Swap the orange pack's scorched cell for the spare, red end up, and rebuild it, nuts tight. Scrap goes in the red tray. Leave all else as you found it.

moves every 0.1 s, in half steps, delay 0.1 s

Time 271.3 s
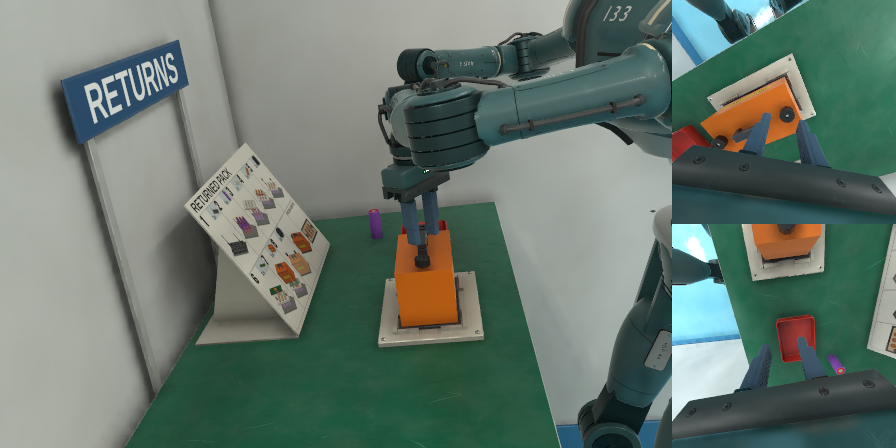C519 R533605591500600500400500503037e593561631 L519610519500600500429500430037e524547444

L489514498501558502500
L491530499501542502500
L497542499500516500500
L500546500
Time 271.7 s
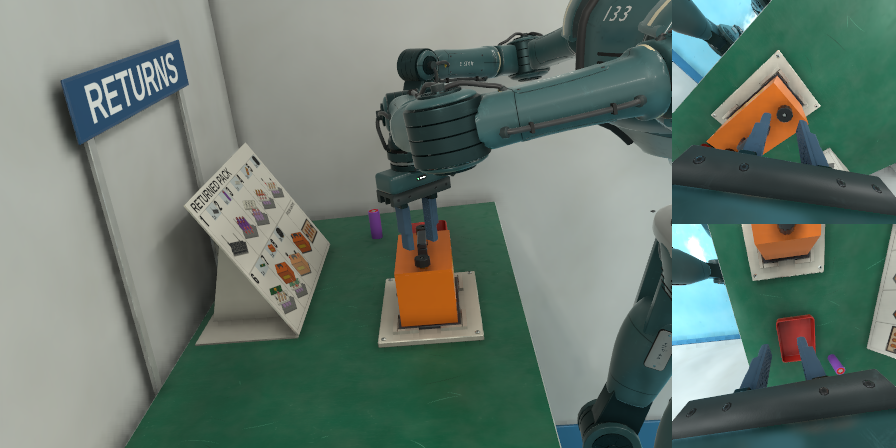C519 R533605591500600500400500503037e593561631 L517613519499600500412499452037e524549444

L500540500e501514504
L500524500
hold
hold
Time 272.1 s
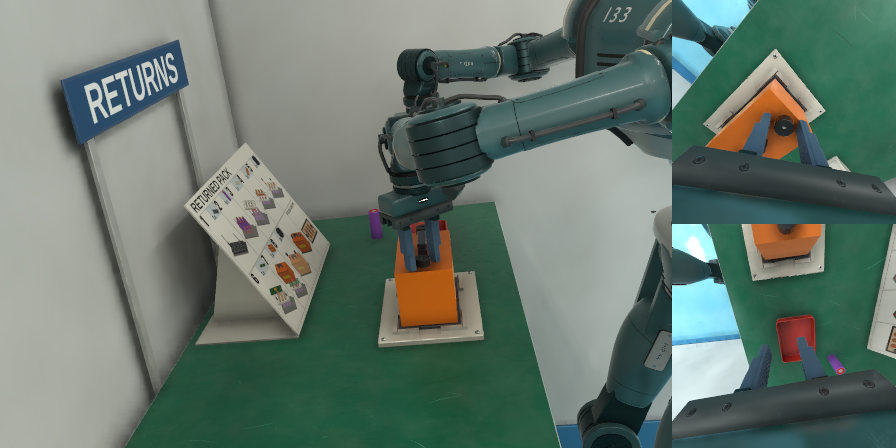C519 R533605591500600500400500503037e593562631 L517621519500600500412500453037e524552444

hold
L500500500500500500478
hold
hold
hold
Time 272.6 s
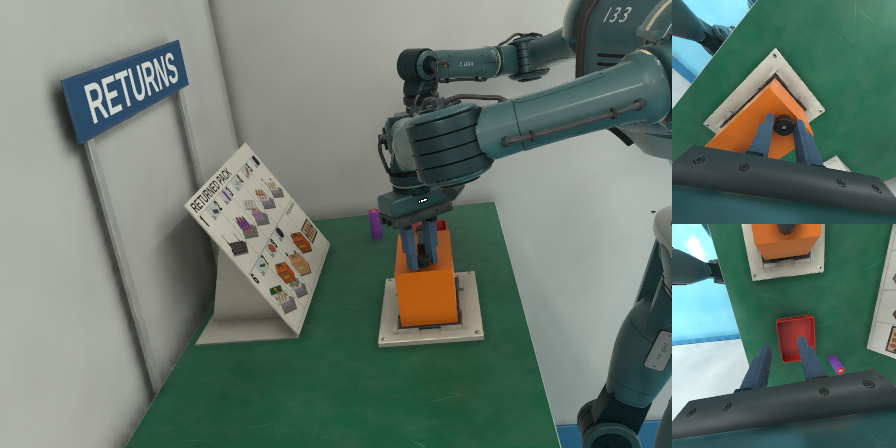C519 R533605591500600500400500503037e593562631 L517621519500600500412500453025e524552444

hold
hold
L500500500500472500500
L500500500500426500500
L500500500499392498500
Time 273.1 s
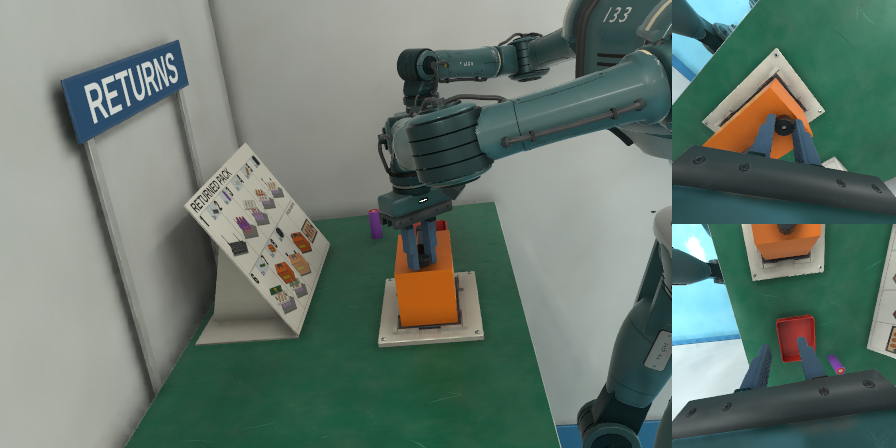C519 R533605591500600500400500503037e593562631 L517621519500600500415500447024e524552444

L500500500499380498500
L500500500499380498500e501506497
L500500500499380498500
L500498500499380498500
